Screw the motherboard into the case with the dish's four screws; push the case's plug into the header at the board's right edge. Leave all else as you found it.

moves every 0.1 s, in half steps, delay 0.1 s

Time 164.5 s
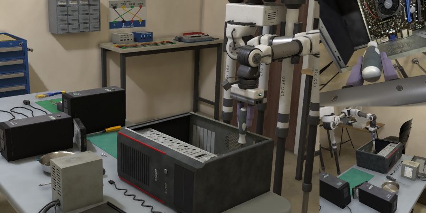C516 R573627635498600500462500593031e649561686

R501508495499628498500
R501508495497628499500
R500508496497628499500
R499508494497628499500
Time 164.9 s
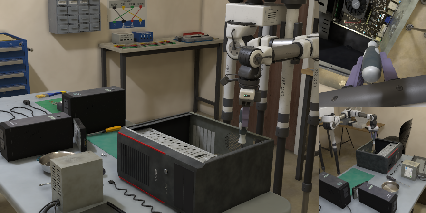C516 R573627634498600500547500589031e649564685

R497506495499630498500
R495506496497630499500
R496506498498628501500
R496506498498628501500
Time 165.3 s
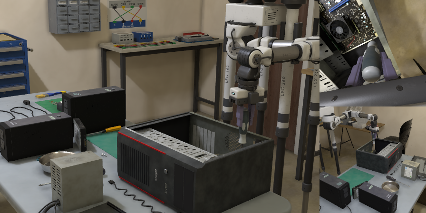C516 R572627634499600501595500531031e649566684

R495506499500628500500
R494506501500628500500
R494506501500620500500
R497506502500580500500
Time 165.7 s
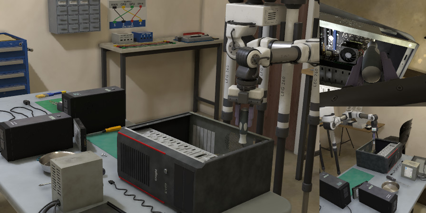C516 R572627633500600501586501448031e648568683

hold
hold
R500506500501502502500
hold
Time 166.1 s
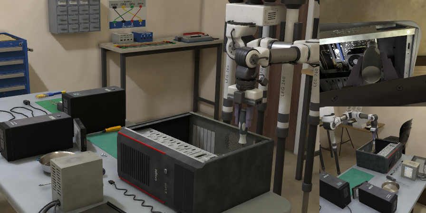C516 R571627633501600501570500429031e647569682

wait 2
R500500500
R500494500500492500500
R502488499500452500500
R503486501500406500500
